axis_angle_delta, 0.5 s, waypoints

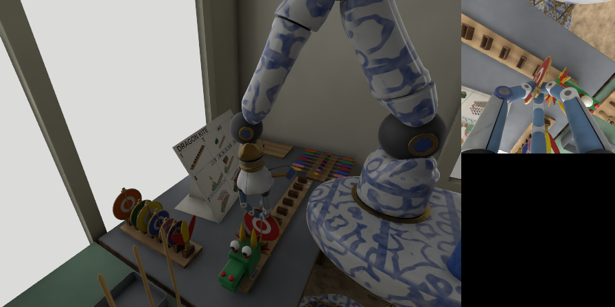R 335 121 144, -12 -8 -99, 0 100 -8, 1, tips 0 -11 147, 6 4 146, -5 4 146. Base. Camera 114 580 592, 50 -73 -46, -84 -54 -4

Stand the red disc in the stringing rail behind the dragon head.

position: 0.0 0.0 -0.1; rotation: 0.18 -0.57 -0.80 0.1; gripper: 0.6; thumb: 0.0 -0.3 -0.1; index: 0.3 0.1 0.0; middle: -0.3 0.1 0.0
